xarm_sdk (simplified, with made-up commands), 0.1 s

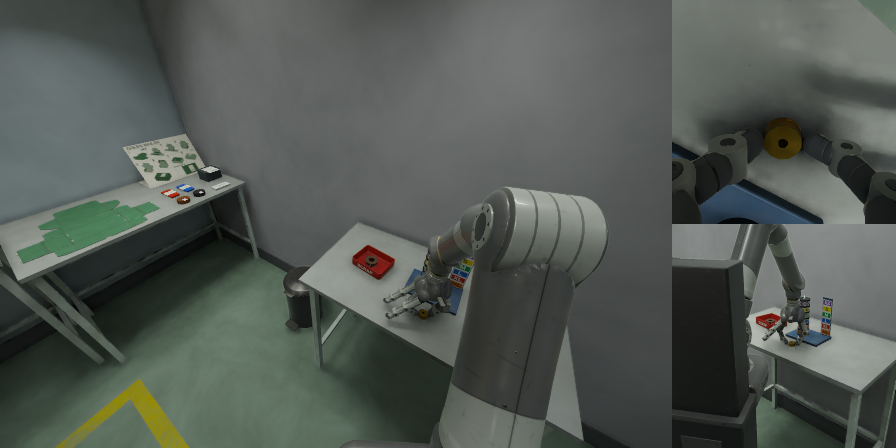R 535 -123 826, 0 1 -100, 0 100 1, 32, tips 0 -29 176, 30 125 157, 0 26 178, -30 125 157. Base. Camera 28 160 1544, 82 4 -57, 4 -100 0
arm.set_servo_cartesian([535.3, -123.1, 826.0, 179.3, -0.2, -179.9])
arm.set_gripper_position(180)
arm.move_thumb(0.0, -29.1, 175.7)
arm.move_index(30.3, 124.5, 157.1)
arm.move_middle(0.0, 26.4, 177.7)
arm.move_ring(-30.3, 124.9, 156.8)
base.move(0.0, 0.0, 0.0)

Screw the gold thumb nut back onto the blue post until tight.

arm.set_servo_cartesian([535.1, -123.2, 823.2, 179.3, -0.1, -179.9])
arm.set_gripper_position(174)
arm.move_thumb(0.0, -28.2, 175.2)
arm.move_index(30.3, 124.5, 156.1)
arm.move_middle(0.0, 25.1, 177.6)
arm.move_ring(-30.3, 124.1, 157.3)
